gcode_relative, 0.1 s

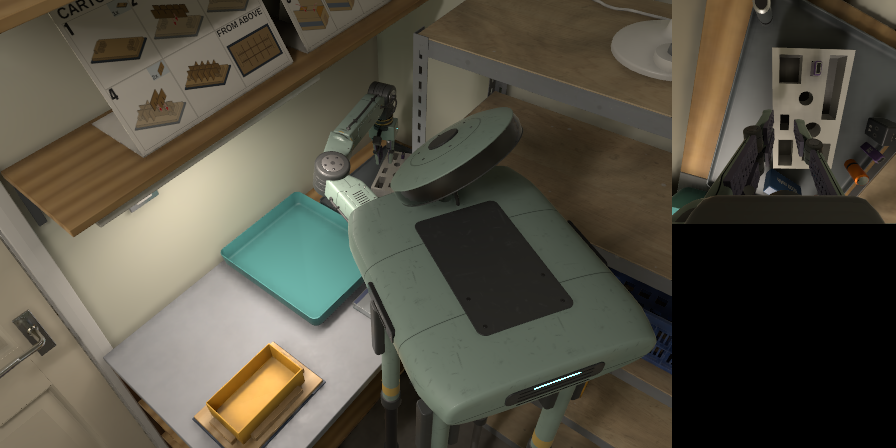R 828 -128 88, 2 -2 -100, -60 -80 1, 25. Base. Camera -563 380 1300, 68 -15 -71, -31 -95 -9

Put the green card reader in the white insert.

G91 G1 X-13.5 Y-15.6 Z0.2 A-0.4 B-0.2 C0.4 S25.3
